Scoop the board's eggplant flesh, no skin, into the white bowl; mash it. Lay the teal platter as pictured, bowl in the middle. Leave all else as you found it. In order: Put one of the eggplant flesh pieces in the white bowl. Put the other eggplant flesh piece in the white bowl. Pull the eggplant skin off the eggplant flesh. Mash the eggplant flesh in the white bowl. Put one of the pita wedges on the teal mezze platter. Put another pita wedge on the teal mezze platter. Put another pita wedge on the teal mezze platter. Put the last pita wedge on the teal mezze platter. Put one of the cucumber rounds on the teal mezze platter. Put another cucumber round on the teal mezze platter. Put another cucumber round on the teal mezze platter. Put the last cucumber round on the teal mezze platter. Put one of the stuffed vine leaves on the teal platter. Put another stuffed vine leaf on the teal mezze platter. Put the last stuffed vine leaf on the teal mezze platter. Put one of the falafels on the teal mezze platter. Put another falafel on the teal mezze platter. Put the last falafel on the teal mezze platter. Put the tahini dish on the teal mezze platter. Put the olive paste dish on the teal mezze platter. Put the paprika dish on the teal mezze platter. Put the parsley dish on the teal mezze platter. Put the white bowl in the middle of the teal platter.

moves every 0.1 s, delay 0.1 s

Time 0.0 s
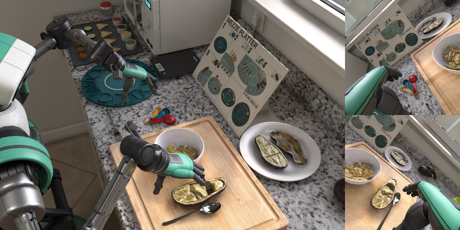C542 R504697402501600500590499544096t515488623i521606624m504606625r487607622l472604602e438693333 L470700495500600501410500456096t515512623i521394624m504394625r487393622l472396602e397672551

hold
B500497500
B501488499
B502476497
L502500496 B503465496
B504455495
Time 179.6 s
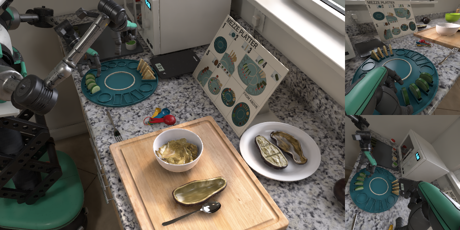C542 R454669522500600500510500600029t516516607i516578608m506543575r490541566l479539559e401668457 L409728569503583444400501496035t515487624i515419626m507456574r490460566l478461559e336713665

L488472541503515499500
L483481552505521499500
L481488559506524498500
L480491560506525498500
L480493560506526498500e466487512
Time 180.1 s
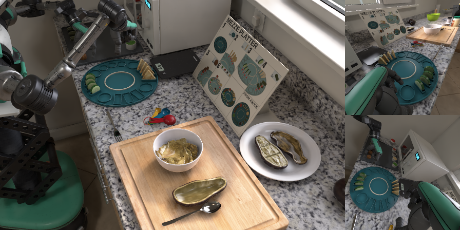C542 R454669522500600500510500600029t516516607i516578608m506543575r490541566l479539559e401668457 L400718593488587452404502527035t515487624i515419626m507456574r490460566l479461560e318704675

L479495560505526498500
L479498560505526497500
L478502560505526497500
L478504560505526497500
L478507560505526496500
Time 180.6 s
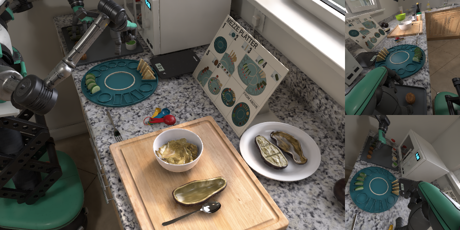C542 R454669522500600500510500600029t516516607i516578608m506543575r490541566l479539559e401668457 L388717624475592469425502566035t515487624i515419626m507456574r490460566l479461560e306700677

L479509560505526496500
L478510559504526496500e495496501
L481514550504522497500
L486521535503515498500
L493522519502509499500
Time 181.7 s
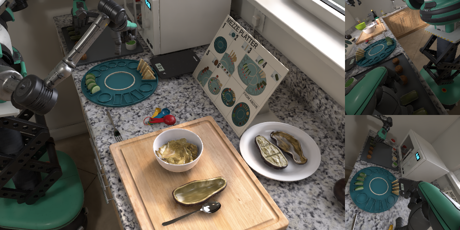C542 R454669522500600500510500600029t516516607i516578608m506543575r490541566l479539559e401668457 L375727655473596489463500593035t515487624i515419626m507456574r490460566l479461560e302700677

Lt500495500i500505500
Lt500496500i500505500
Lt500496500
Lt500501500i500502500
Lt500496500i500506499m500500499l500500499
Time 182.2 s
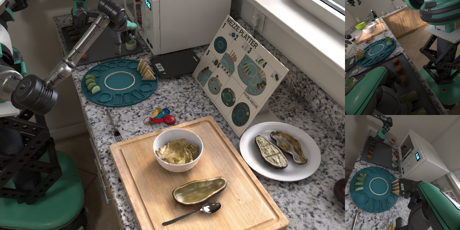C542 R454669522500600500510500600029t516516607i516578608m506543575r490541566l479539559e401668457 L375727655473596489463500593025t515481624i515427626m507456574r490460566l479461560e302700677

Lt500499500i500501500m499500500l500501500
L499507500t500497500i500503500
L498519498500499500500t500499500i500498500
L497526498
L498525499500499500500i500498500
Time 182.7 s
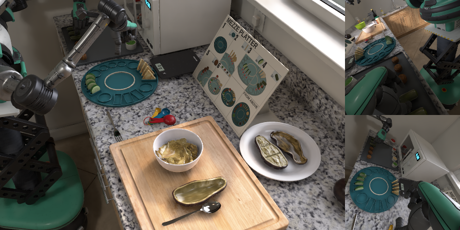C542 R454669522500600500510500600029t516516607i516578608m506543575r490541566l479539559e401668457 L375730655473596489463500593021t515479624i515430626m506456574r490460566l479461560e301700677

L499518500
hold
hold
L500500500
hold
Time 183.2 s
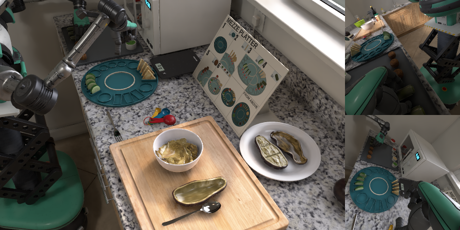C542 R454669522500600500510500600029t516516607i516578608m506543575r490541566l479539559e401668457 L374738654473596489462500592021t515478624i515428626m506456574r490460566l479461560e299702677

Lt500495500i500505500
hold
Li500506500
Lt500496500i500506500
Lt499496500i499506500
Lt499496500i500506500
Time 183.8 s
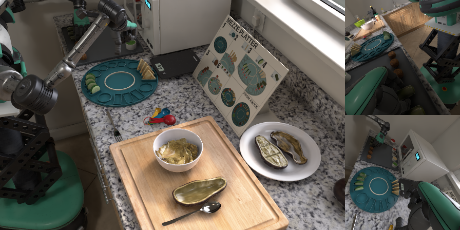C542 R454669522500600500510500600029t516516607i516578608m506543575r490541566l479539559e401668457 L374738654473596489462500592013t516473624i516435626m506456574r490460566l479461560e299702677

Lt499496500i500506500
Lt500497499i501504499
Lt500493498i501508497m500500498r500499498l500499498
Lt501488497i502512496m501500497r500500497l501500497
Lt500491498i501507498
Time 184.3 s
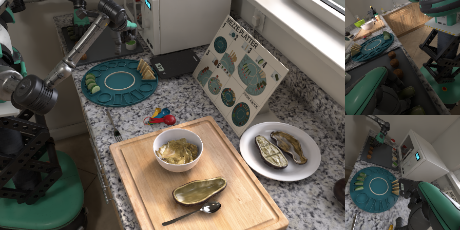C542 R454669522500600500510500600029t516516607i516578608m506543575r490541566l479539559e401668457 L374738654473596489462500592010t516472624i516439625m506456573r490460564l479461558e299702677

Lt500494499i500504499m500500497r500500497l501500497
Lt500495499m500500497r500500497
Lm500500497
Lm500500497r500499498l500499499
L500492500
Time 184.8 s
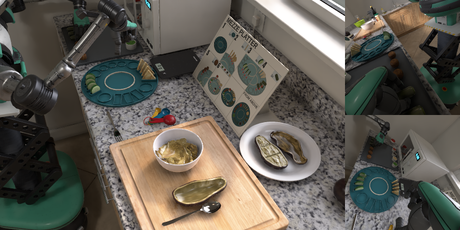C542 R454669522500600500510500600029t516516607i516578608m506543575r490541566l479539559e401668457 L374738654473596489462500592010t516472624i515438626m507456569r491460561l479461555e299702677

L500477500
L503465495500498500500
L508461488500494500500
L518467475500488500500
L529478460500480500500e514498500
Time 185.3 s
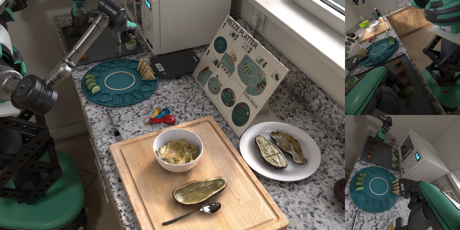C542 R454669522500600500510500600029t516516607i516578608m506543575r490541566l479539559e401668457 L377724651474596487456500590010t516472624i515438626m506456568r491459560l479460555e302700677

L537488450500475500500m500500499r499499499l500500499e517501499
L540492446499473500500t500493498i501506498e521503497
L540493445499473500500t500492498i501507498m500500498r499499498l500499498
L540492445499473500500t501491497i502509497m500500497r500499498
L539493445500472499500t501490498i502510497r500499498l500499498
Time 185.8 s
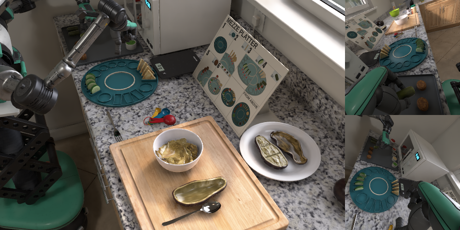C542 R454669522500600500510500600029t516516607i516578608m506543575r490541566l479539559e401668457 L397718626481596478423499563009t515471624i515438626m507456566r490458559l478459553e312701676

L540494444500472499500t501489497i502511496m500499498r500499498
L540495444500472499500
L540496444500472499500m500499499
L539498444500472499500i501510497l500500499e551494473
L540500444500472499500e553491466
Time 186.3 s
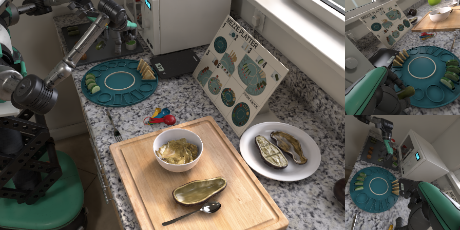C542 R454669522500600500510500600029t516516607i516578608m506543575r490541566l479539559e401668457 L419716598493596471402499520009t516471624i516439625m507455563r490457556l478459552e335701669

L540502444500472499500
L540503443501472499500
L540504443501472499500
L540504443501472499500
L539504444500472499500e536481426
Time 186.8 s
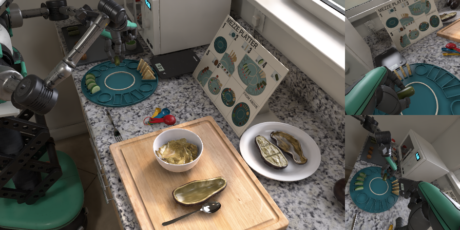C542 R454669522500600500510500600029t516516607i516578608m506543575r490541566l479539559e401668457 L443717568509596472406499467009t516470624i515438625m507455563r490457556l478459551e367696640

L539504443500472499500e528467421
L535508449501475499500e516463424
L528517460501480499500e507476432
L518524476501487498500e501495453
L508530490e500509478
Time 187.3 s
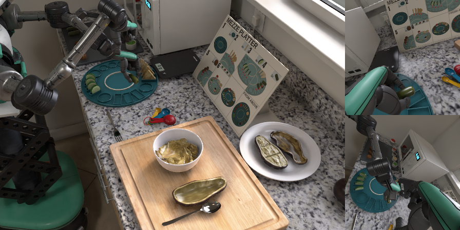C542 R454669521500600500510500600029t516516607i516578608m506543575r490541566l479539559e401668457 L460722546518596478424500435009t516470624i515438625m507455563r490457556l478459551e376683609

L502526499500498499500
L500515502t501492498i501509497
Lt501496499i501506499
Lt501497499i501505499m500501501r500500501l501500501
Lm500501502r500501502l501500502
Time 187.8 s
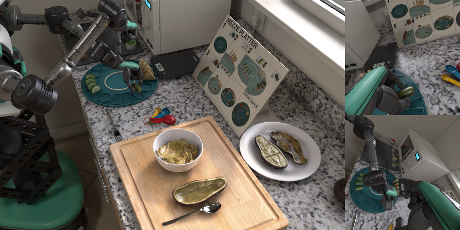C542 R454669522500600500510500600029t516516607i516578608m506543575r490541566l479539559e401668457 L461730545520595478426501433010t516471624i515438625m507455563r490457556l478459551e376687604

L501502501t500496499m500501503l501501502
L503506501501501500500i500505499r500501502l501501502
L503509501
L501509500
L500509500
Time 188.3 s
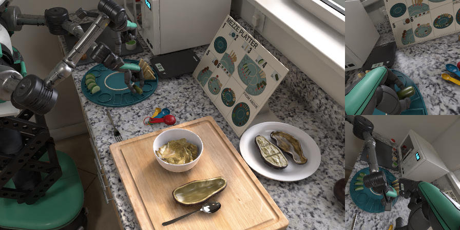C542 R454669522500600500510500600029t516516607i516578608m506543575r490541566l479539559e401668457 L462733545520596479425501434010t516471624i515438626m507456566r490458559l479460553e376688603

L499509500
L500507500
L500503500
Lt500495499i501505498m500500501
Lt500493499i501506498
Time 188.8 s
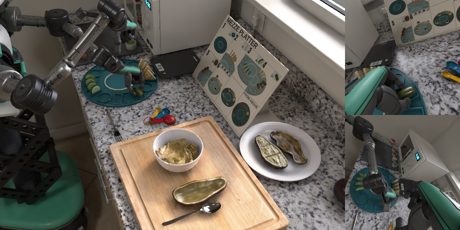C542 R454669522501600500510500600029t516516607i516578608m506543575r490541566l479539559e401668457 L462736545520596479425501434010t516472624i515438626m507456566r490458559l479460554e376690603

Li501508498m500500499r500499499l500499499
Lt500496499i500504499m500500499r500500499
Lt500501500i500500501r500501500l500501500
Li500499500r500501501l500501501
Lt500502500i500498500
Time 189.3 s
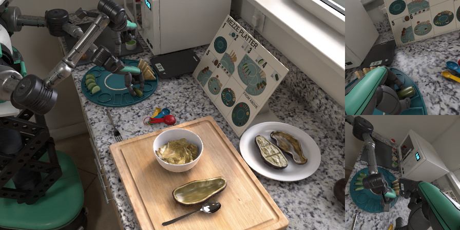C542 R454669522500600500510500600029t516516607i516578608m506543575r490541566l479539559e401668457 L462736545520596479425501434010t516472624i515438626m507456566r490459559l478460553e376690603

Lt500503500i500497500
Lt500503500i500496500
Lt499508500i499490500m500501503r500500502l501500502
Lt499509500i500490499m500502504r500502503
Lt499508500i500494499m500502504r500502503l500500502
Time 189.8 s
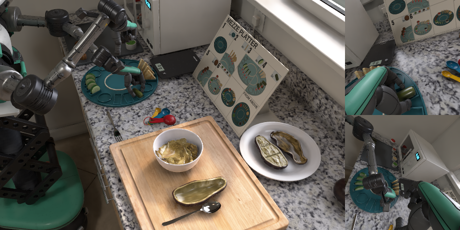C542 R454669522500600500510500600029t516516607i516578608m506543575r490541566l479539559e401668457 L462736545520596479425501434017t516477624i515432625m507457567r490459560l479460555e376690603

Li500494500m499499505r500501503l500500502
Lt498506501m499499505
Lt498503501i499496501r500499503l501501504
Lt499497500i500500501l501501502
Lt499493499i500505500m500500498r500499499l500500499
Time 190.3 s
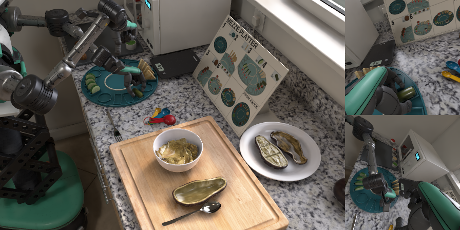C542 R454669522500600500510500600029t516516607i516578608m506543575r490541566l479539559e401668457 L462736545520596479425501434019t516478624i516430625m506457574r490460565l479461559e376690603

L500493500t500491499i501507499m500500497r500500497l501500497
L500478501t499502501i499497501m500499501r500500501l500500501
L494467509500504500500i499494501m500500502l500500502
L483467525500511500500r500500502l500500502e499484549
L473475541500517500500t500503500m500500501r500500501l500500501e493489573
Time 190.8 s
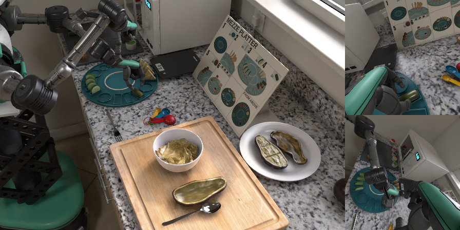C542 R454669521500600500510500600029t516516607i516578608m506543575r490541566l479539559e401668457 L460727547519596478423501437019t515476625i515429626m506457574r490460566l479461559e376687606

L467484552500522501500e484497582
L464489555500524501500e473503583
L462491556500525501500e465505577
L462491555500525501500e457506571
L462491555500525501500e452506562
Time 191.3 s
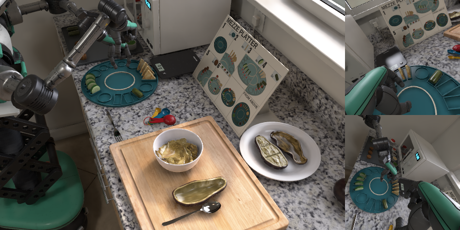C542 R454669522500600500510500600029t516516607i516578608m506543575r490541566l479539559e401669457 L442720573510596473404501471021t515478624i515428626m506457574r490460566l479461560e365685644

L462492556500524501500e447506555
L462493556500524501500e445506547
L463494556499525501500e444507539
L463495555499525501500e445507531
L463497555500525500500e447507524
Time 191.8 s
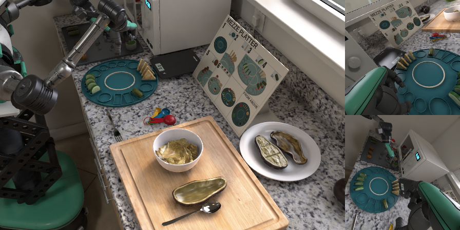C542 R454669522500600500510500600029t516516607i516578608m506543575r490541566l479539559e401669457 L421716600497596472401501513021t515478624i515428626m506457574r490460566l479461560e337688670

L462500555500525500500e450506518
L462502556500525501500e455505513
L462503556500525501500e462503508
L463504555500525501500e465502506
L463505555500525501500
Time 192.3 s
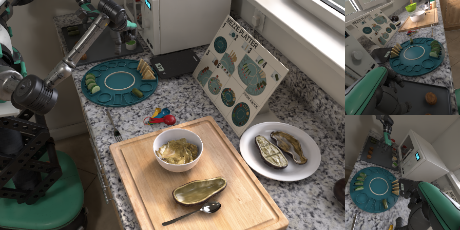C542 R454669522500600500510500600029t516516607i516578608m506543575r490541566l479539559e401669457 L400717627485596476416500554021t515478624i515428626m506457574r490460566l479461560e312691678

L462506554500525501500
L462505554500525501500
L462506555500525501500
L462506555500525501500
L467511546500521501500
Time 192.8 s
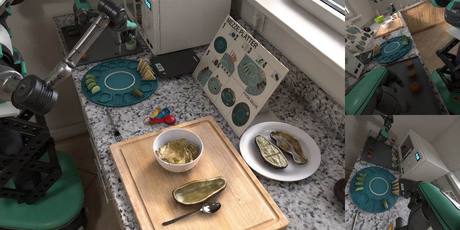C542 R454669522500600500510500600029t516516607i516578608m506543575r490541566l479539559e401669457 L380720654476596485446500584021t515478624i515428626m506457574r490460566l479461560e301691678

L476519533500515501500
L487520519500509501500
L494512508
hold
hold
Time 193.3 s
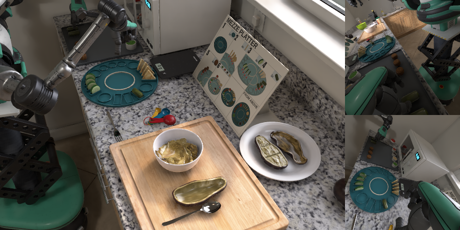C542 R454669522500600500510500600029t516516607i516578608m506543575r490541566l479539559e401669457 L371726666473596489463501593021t515478624i515428626m506457574r490460566l479461560e298692678

hold
L498512500500497500500
L496524500500494500500
L496528500500495500500
L498523500
L500513500501499500500
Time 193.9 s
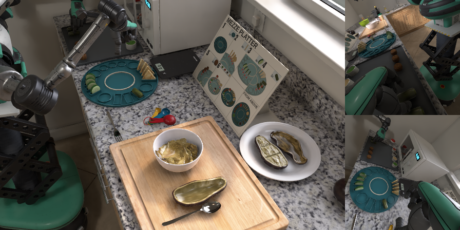C542 R454669522500600500510500600029t516516607i516578608m506543575r490541566l479539559e401669457 L370734666474596487458501591021t515478624i515428626m506457574r490460566l479461560e295693678

L500504500
hold
hold
Lt500497500i500504500
Lt500494500i500506500
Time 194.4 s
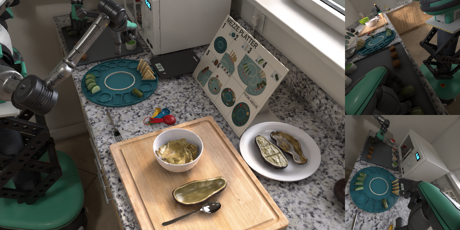C542 R454669522500600500510500600029t516516607i516578608m506543575r490541566l479539559e401669457 L370737666474596488457500590021t515478624i515428626m506457574r490460566l479461560e294694678

hold
Lt500495500i500506500
Lt500496500i500506500
Lt500496500i500506500
L500500500t500501500i500502500
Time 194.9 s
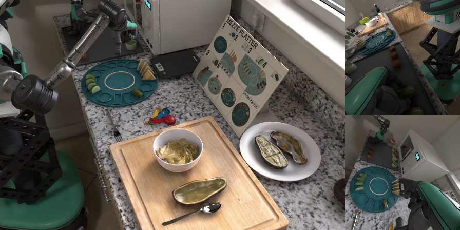C542 R454669522500600500510500600029t516516607i516578608m506543575r490541566l479539559e401669457 L370737666474596488457500590011t515472624i515435626m506457574r490460566l479461560e294694678

Lt500496499i500506498m500500499r500500499
Lt500491498i501510497m500500497r500500497l500500498
Lt501487496i502512496l501500497
Li502510497m500500497r500500497
Lt501487497i502512497m500500497r500500497l501499497
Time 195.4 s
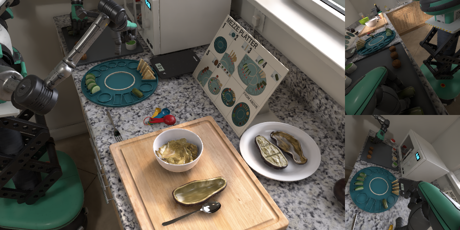C542 R454669522500600500510500600029t516516607i516578608m506543575r490541566l479539559e401669457 L370737666474596488457500590009t515471624i515438625m506456572r490460564l479461558e294694678

Lt501488497m500500497r500500497
Lm500500497r500500497l500500498
Lm500500497r500500497l500500498
L500497500
L500485500m500500497r500499497l500499498e499495500
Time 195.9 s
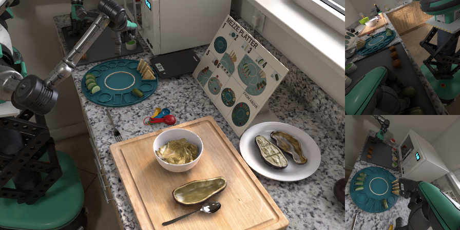C542 R454669522500600500510500600029t516516607i516578608m506543575r490541566l479539559e401669457 L370737666474596488457500590008t515470624i516438626m506456568r490460560l479461554e294694678

L501471498e502490501
L504462492500497500500m500500497l500499498e504491501
L510463482499494500500
L520473466499489500500m500499498r499499499l500499499
L529485452500484500500
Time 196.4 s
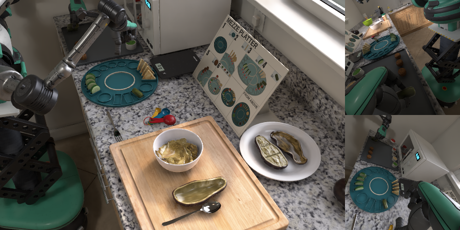C542 R454669522500600500510500600029t516516607i516578608m506543575r490541566l479539559e401668457 L373722661475596486452500588008t515470624i516438626m506456564r491459557l478459551e296690678

L534491444500481500500
L535493442499480500500r500498499
L535494442499479500500
L535494442500479499500e526499498
L535494442500480499500e531497497
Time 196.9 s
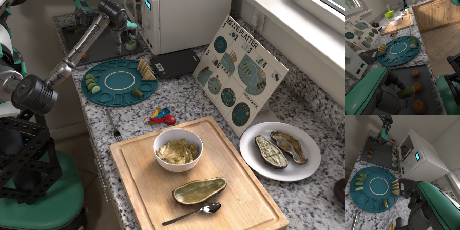C542 R454669522500600500510500600029t516516607i516578608m506543575r490541566l479539559e401669457 L389718636479596479428499569009t515470624i516438626m506455563r490457556l478458551e304692678

L535493441499480499500
L535495441499480499500
L535496441500480499500
L535498441500480499500
L535499441500480499500e551490477
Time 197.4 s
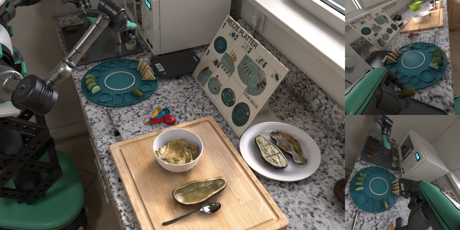C542 R454669522500600500510500600029t516516607i516578608m506543575r490541566l479539559e401669457 L409716607487596474409499541009t515470624i516438626m506455563r490457556l478458551e324691675

L535501441500479499500
L535502441500479499500
L534503441500480499500
L535503441500480499500e550489449
L535504441500479499500e546488442
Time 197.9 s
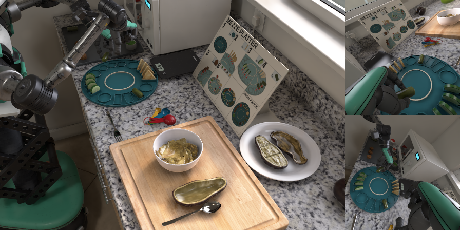C542 R454669522500600500510500600029t516516607i516578608m506543575r490541566l479539559e401668457 L428716577497596471400499507009t515470624i516438626m506455563r490457556l478458551e352686659

L535504441501479499500e541490435
L534503441501480499500e535491428
L533505443501480499500e526488426
L527513453500483499500e517494435
L520522466500488499500e509504451
